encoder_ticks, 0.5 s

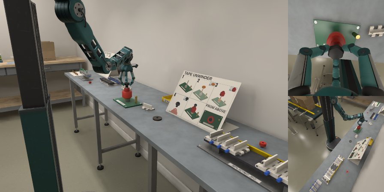R joints -42 30 80 23 -77 145, 433 375 150, 0 0 -100, -20 -98 0, 38, tips 0 -28 152, 23 14 152, -24 14 152. Torso joints 833. Base. Camera 55 -1075 517, 32 90 -30, 94 -33 0
1571,2385,2954,2314,1177,3694,38,0,-28,152,23,14,152,-24,14,152,833,0,0,2048

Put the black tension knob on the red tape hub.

1536,2361,3004,2134,1226,3975,24,0,-9,143,-2,-1,138,3,-1,137,833,0,0,2048
